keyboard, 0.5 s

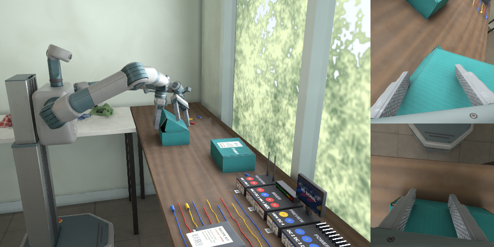R -174 553 1741, -17 98 -3, -17 0 98, 64. L -18 550 1787, 14 64 -76, -55 -59 -60, 90. Base. Camera 655, 0 30 95, 100 1 0

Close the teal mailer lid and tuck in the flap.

R> d14 f2 w3 i1 l5
